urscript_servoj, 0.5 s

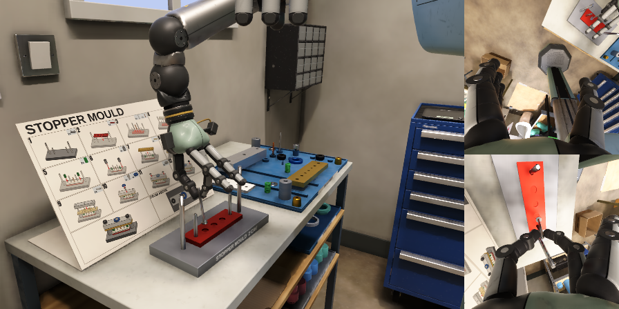R joints 83 7 -111 64 -68 21 -5, 526 -13 121, -26 14 -95, -86 42 30, 4, tips 0 -11 145, 23 98 133, 0 10 146, -23 100 132. L joints 151 50 -125 136 -74 36 -100, 373 242 446, 0 0 -100, 0 -100 0, 126, tips 0 76 145, 23 -74 147, 0 -74 147, -23 -74 147. Torso joints 929. Base. Camera 355 640 418, 15 -94 -31, -99 -15 1
servoj([1.4500, 0.1155, -1.9438, 1.1117, -1.1816, 0.3619, -0.0843]) # right
rq_move(247) # right
set_thumb([0.000, -0.011, 0.145]) # right
set_index([0.023, 0.098, 0.133]) # right
set_middle([0.000, 0.010, 0.146]) # right
set_ring([-0.023, 0.100, 0.132]) # right
servoj([2.6347, 0.8681, -2.1851, 2.3760, -1.2917, 0.6207, -1.7527]) # left
rq_move(0) # left
set_thumb([0.000, 0.076, 0.145]) # left
set_index([0.023, -0.074, 0.147]) # left
set_middle([0.000, -0.074, 0.147]) # left
set_ring([-0.023, -0.074, 0.147]) # left
set_torso([0.929])
set_base([0.000, 0.000, 0.0000])

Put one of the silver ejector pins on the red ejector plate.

servoj([1.4503, 0.1234, -1.9422, 1.1220, -1.1814, 0.3579, -0.0826]) # right
rq_move(253) # right
set_thumb([0.000, -0.010, 0.144]) # right
set_index([0.023, 0.100, 0.131]) # right
set_middle([0.000, 0.008, 0.146]) # right
set_base([0.000, 0.000, 0.0004])
